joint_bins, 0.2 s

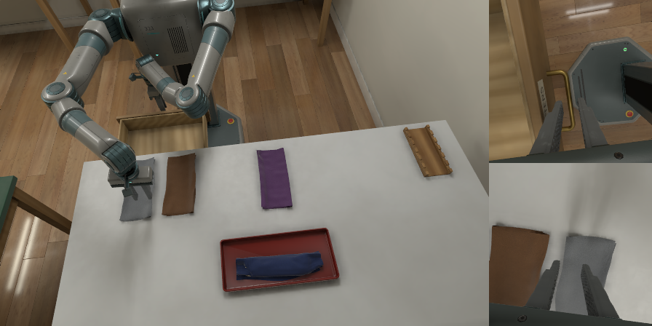R joints 95 15 -93 60 -89 94 -134, 758 -126 952, 0 -9 -100, -2 -100 9, 38. L joints 80 -16 -107 131 71 -89 59, 217 -107 801, 7 0 -100, -100 0 -7, 26. Torso joints 657. Base. Camera 1259 242 1934, -51 1 -86, 11 99 -6

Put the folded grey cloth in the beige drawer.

128 128 128 128 128 128 128 76 129 139 137 125 139 136 111 52 128 128 128 128
